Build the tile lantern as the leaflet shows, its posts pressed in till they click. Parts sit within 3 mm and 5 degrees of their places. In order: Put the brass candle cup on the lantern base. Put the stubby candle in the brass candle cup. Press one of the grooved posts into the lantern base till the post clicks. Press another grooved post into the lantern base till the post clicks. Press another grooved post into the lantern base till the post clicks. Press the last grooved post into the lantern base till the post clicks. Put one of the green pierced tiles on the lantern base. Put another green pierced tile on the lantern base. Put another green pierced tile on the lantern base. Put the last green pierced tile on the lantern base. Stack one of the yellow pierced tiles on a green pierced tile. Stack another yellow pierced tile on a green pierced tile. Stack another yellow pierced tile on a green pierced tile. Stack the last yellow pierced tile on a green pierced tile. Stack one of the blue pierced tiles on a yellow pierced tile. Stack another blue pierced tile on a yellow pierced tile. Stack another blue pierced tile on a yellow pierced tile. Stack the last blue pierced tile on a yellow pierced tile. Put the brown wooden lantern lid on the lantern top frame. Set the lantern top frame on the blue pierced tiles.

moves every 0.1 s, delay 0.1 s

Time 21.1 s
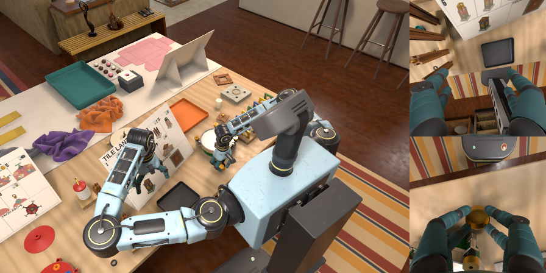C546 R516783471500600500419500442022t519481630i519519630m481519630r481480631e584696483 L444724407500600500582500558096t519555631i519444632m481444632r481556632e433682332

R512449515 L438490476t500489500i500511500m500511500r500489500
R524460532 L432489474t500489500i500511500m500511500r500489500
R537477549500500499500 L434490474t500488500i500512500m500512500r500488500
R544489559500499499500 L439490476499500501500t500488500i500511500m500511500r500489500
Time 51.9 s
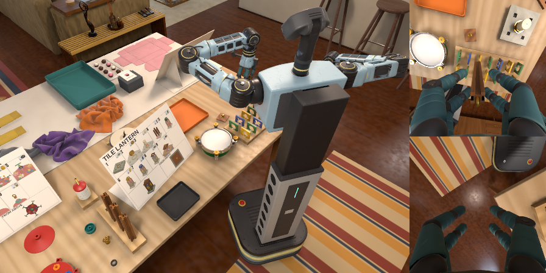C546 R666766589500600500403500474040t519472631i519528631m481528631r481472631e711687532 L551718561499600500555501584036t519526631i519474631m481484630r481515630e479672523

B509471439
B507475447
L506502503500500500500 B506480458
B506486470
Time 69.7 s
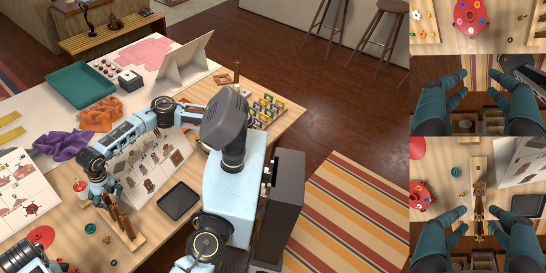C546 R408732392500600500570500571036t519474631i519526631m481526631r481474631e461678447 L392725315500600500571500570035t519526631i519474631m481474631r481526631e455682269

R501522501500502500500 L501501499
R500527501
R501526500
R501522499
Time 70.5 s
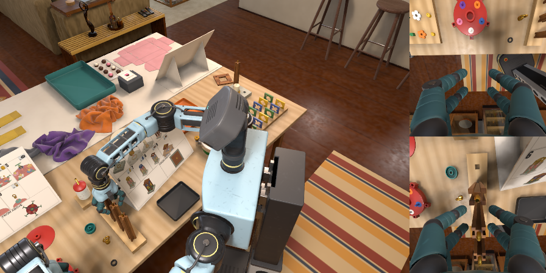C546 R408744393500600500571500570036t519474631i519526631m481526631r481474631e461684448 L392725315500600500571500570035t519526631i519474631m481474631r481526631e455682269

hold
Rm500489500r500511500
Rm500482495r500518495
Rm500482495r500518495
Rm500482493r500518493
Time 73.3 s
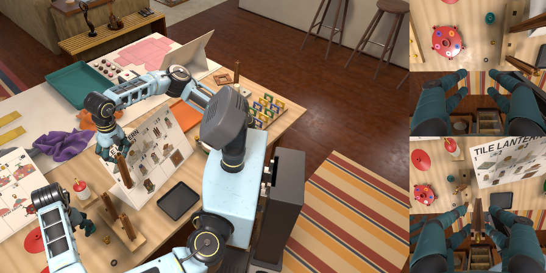C546 R422695414499600500571501570036t519474631i519526631m481516630r481485630e472656464 L394724357501600499570500571035t519526631i519474631m481474631r481526631e439679289

R545534554 L508499577501500501500
R545533554 L508499577
R542532552 L508499574501499501500
R539530548 L507500567
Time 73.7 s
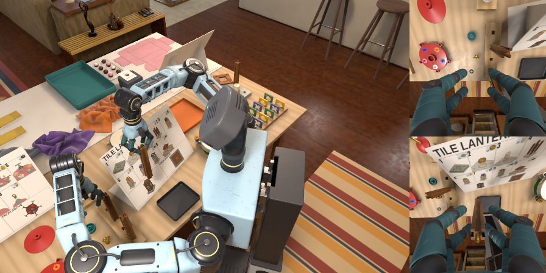C546 R437706433499600500571501570036t519474631i519526631m481516630r481485630e486663486 L396724384501600499570500571035t519526631i519474631m481474631r481526631e431678311

R532525539 L506507552
R527520530 L504514536
R519514520 L503518519
R513510512 L501517506
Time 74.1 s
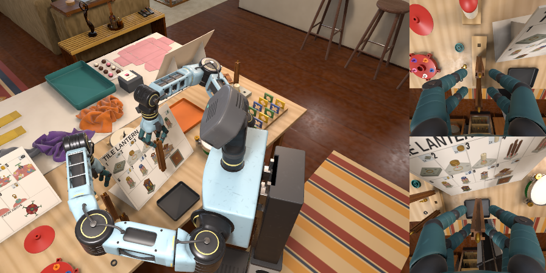C546 R447714447500600500571500570036t519474631i519526631m481516630r481485630e500670498 L397726403501600499570500572035t519526631i519474631m481474631r481526631e431678330

R507505506 L501513499
L501510497
L501507498
L501506498
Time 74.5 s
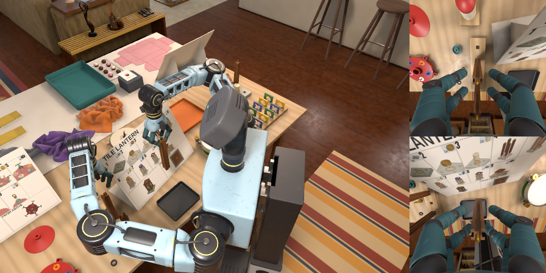C546 R450716450500600500571500570036t519474631i519526631m481516630r481485630e505672500 L397731404500600500570500572035t519526631i519474631m481474631r481526631e431680332

hold
R501501498
hold
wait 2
L502508498500499500500
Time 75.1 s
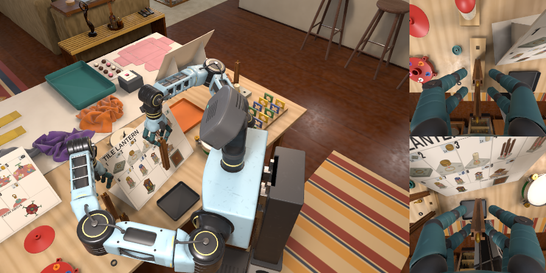C546 R450716450500600500571499570036t519474631i519526631m481516630r481485630e505672500 L397732404500600500570500572035t519526631i519474631m481474631r481526631e431680332

L502516498500498500500
L502525497
L502528497
L502526497
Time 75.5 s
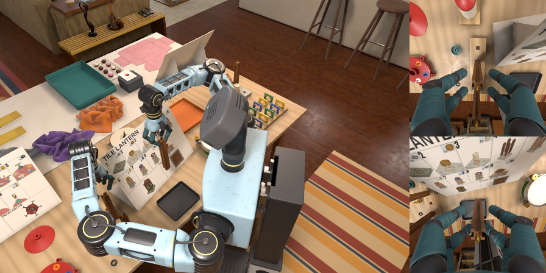C546 R450716450500600500571499570036t519474631i519526631m481516630r481485630e505672500 L397736404500600500568500573035t519526631i519474631m481474631r481526631e431682332

L502520498
L502511498
L502505498
hold
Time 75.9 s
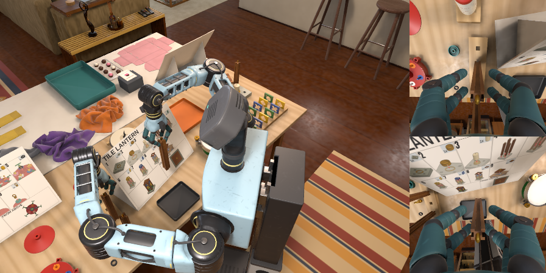C546 R450716450500600500571499570036t519474631i519526631m481516630r481485630e505672500 L397743404500600500568500573035t519526631i519474631m481474631r481526631e431686332

hold
hold
Lm500509501r500491501
Lm500518495r500482495
Lm500518495r500482495
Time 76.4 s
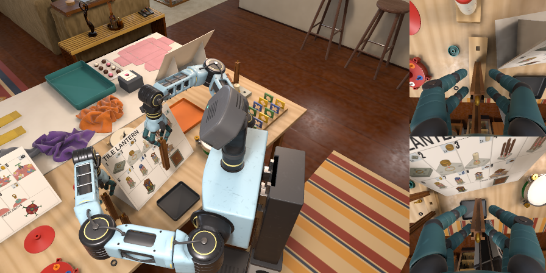C546 R450716450500600500571499570036t519474631i519526631m481516630r481485630e505672500 L397744404500600500568500573035t519526631i519474631m481477632r481522631e431686332

Lm500518493r500482493
Lm500517493r500483493
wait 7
L502500497
hold
hold
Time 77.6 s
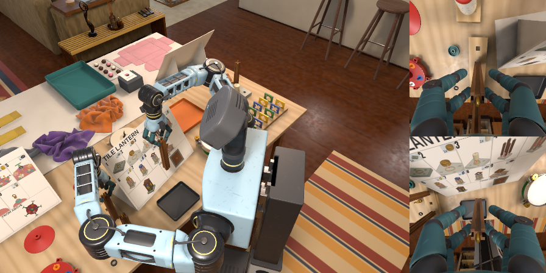C546 R450716450500600500571499570036t519474631i519526631m481516630r481485630e505672500 L397744404500600500568500573035t519526631i519474631m481484630r481515630e431686332

L502500498
hold
R502500499
R506500506 L502496498
R512500515 L502491498
R522501530 L502486498
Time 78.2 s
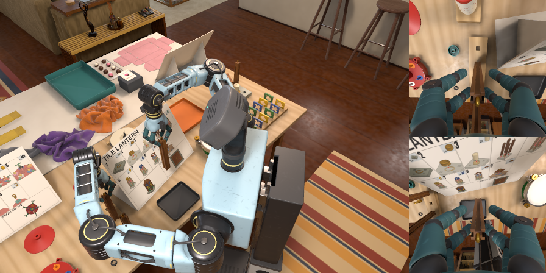C546 R450716451500600500571499570036t519474631i519526631m481516630r481485630e506672500 L397743404500600500568500573035t519526631i519474631m481484630r481515630e431686332

R532501543 L502482498
R539501554 L502471498
R543501559 L505460497
R545501561 L519456490500503500500
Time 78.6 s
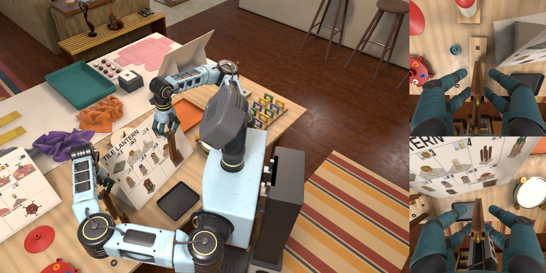C546 R459716465500600500571500570036t519474631i519526631m481516630r481485630e522677505 L397737404500600500568500573035t519526631i519474631m481484630r481515630e431683332

R546501562 L536461483500506500500
R544501563e556520489 L553473475500509500500
R540501564e544519487 L563484471500511500500
R527501568e525514491 L569491468499512499500
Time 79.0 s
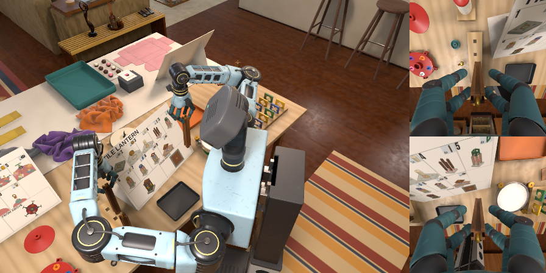C546 R473716487500600499571501570036t519474631i519526631m481516630r481485630e545685503 L407723400499600501572500569035t519526631i519474631m481484630r481515630e430677324

R513501571 L569493469499512499500
R498501569 L565495471499512498500
R489502563 L559496473499511498500
R486501552 L549497477499509498500
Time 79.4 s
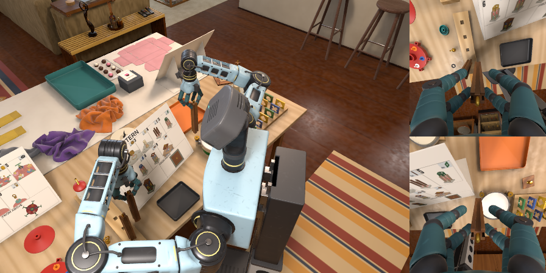C546 R479717511500600498571501570036t519474631i519526631m481516630r481485630e552688501 L430720391498600501582501558035t519526631i519474631m481484630r481515630e431676312

R488500541 L540497481499507498500
R492500528 L529498486
R495500517 L520499490499503499500
R497500508 L511500494
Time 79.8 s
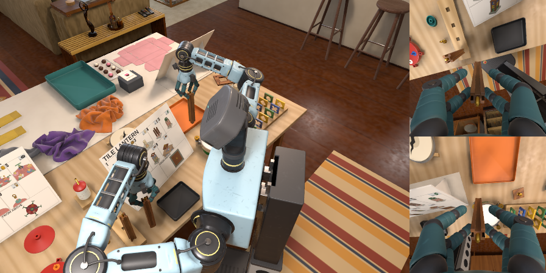C546 R475717527501600498571501570036t519474631i519526631m481516630r481485630e545685503 L445718384499600501587501550035t519526631i519474631m481484630r481515630e432675307

hold
hold
L502501498500500499500
hold
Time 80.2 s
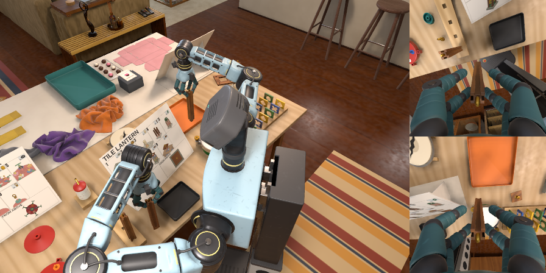C546 R474717530500600500571500570036t519474631i519526631m481516630r481485630e544685504 L447718383499600500587501549035t519526631i519474631m481484630r481515630e432675307

hold
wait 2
R501499498
hold
hold
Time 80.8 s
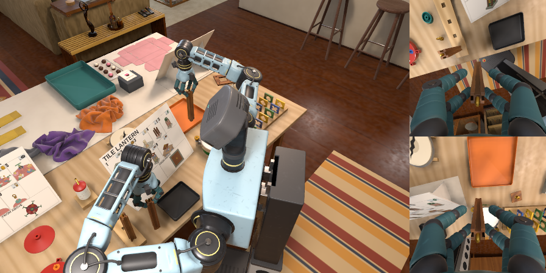C546 R474717530500600500571500570036t519474631i519526631m481516630r481485630e544685504 L448718383500600500587500549035t519526631i519474631m481484630r481515630e432675307

hold
hold
B501497496
B502492489
R501501499 B504485481
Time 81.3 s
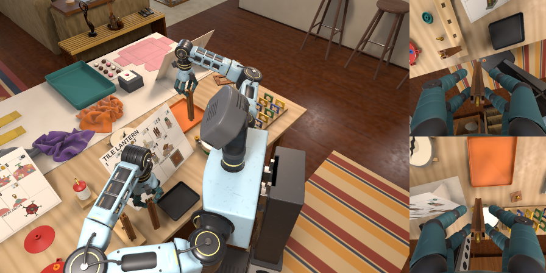C546 R474717530500600500572500570036t519474631i519526631m481516630r481485630e544685504 L448718384500600500587500548035t519526631i519474631m481484630r481515630e432675308

B506479473
B507473465
L500501500 B508467457
B510462450
